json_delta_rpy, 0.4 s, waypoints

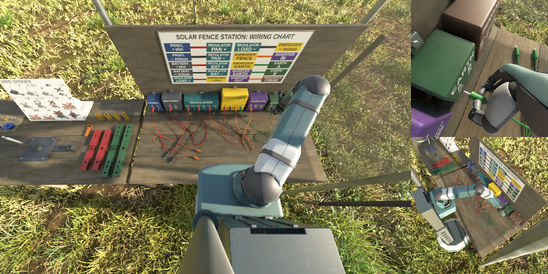R 618 -304 64, 41 43 -81, -5 -87 -49, 2, tips 18 34 106, 18 57 108, 7 46 61. Base. Head 0 64. Camera 2 173 896, 44 0 -90, 0 -100 0

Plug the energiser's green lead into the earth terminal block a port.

{"arm": {"position": {"x": 0.6, "y": 1.3, "z": -3.1}, "rotation": {"roll": 2.4, "pitch": 3.0, "yaw": -1.9}, "grip": 0.00, "thumb": {"thumb_x": 0.4, "thumb_y": 9.6, "thumb_z": -4.6}, "index": {"index_x": 1.6, "index_y": -10.3, "index_z": -5.6}, "middle": {"middle_x": 0.0, "middle_y": -0.2, "middle_z": 0.2}}, "base": {"forward": 0.7, "left": 0.0, "turn_left": 0.0}}
